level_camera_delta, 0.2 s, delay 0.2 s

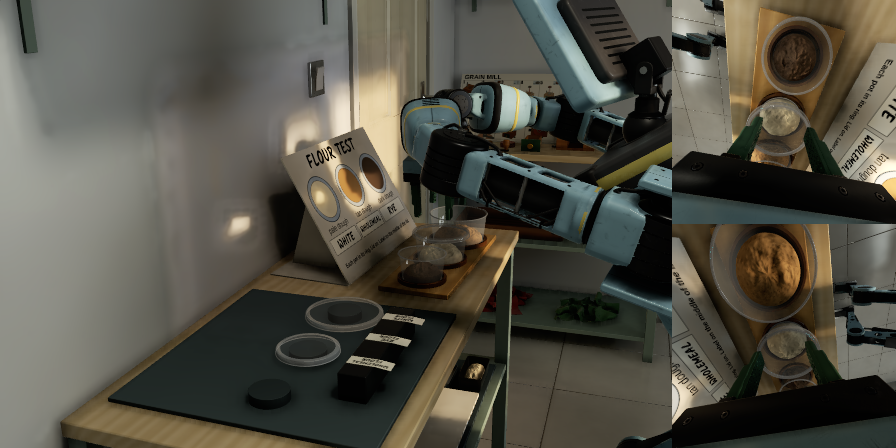R 239 427 1617, -5 99 -14, 91 -1 -42, 58. L 194 432 1523, 6 99 13, -91 0 42, 58. Base. Camera 1370, -1 28 96, 100 3 0

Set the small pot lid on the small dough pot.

R500500500 L500500500 B510508535
